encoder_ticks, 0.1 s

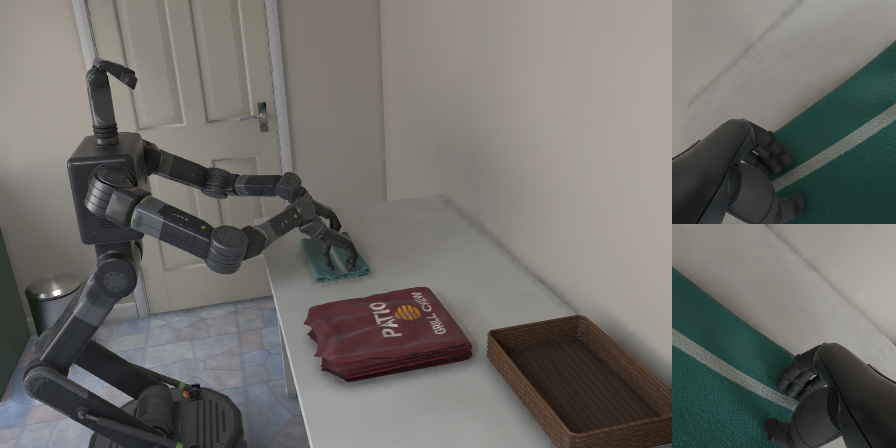R joints 63 24 -70 77 32 -65 55, 621 -114 830, 3 0 -100, 100 0 3, 32, tips 15 23 124, 21 71 125, 4 70 125, -13 71 122, -28 73 109. L joints 56 21 -58 76 26 -69 47, 621 110 830, 2 0 -100, -100 0 -2, 33, tips 15 -23 124, 21 -70 126, 4 -71 125, -12 -71 122, -28 -73 109. Torso joints 295. Base. Camera 322 -1808 1667, 16 91 -38, 98 -20 -7
2768,2325,1247,2921,2417,1304,2670,32,15,23,124,21,71,125,4,70,125,-13,71,122,-28,73,109,2689,2282,1390,2915,2347,1260,2585,33,15,-23,124,21,-70,126,4,-71,125,-12,-71,122,-28,-73,109,295,0,0,2048

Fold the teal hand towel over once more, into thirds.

2767,2324,1246,2917,2416,1307,2669,33,15,22,124,21,71,125,4,70,125,-13,71,122,-27,72,110,2687,2281,1389,2912,2344,1263,2585,33,15,-23,124,21,-71,125,4,-71,125,-12,-71,122,-27,-72,110,295,0,0,2048
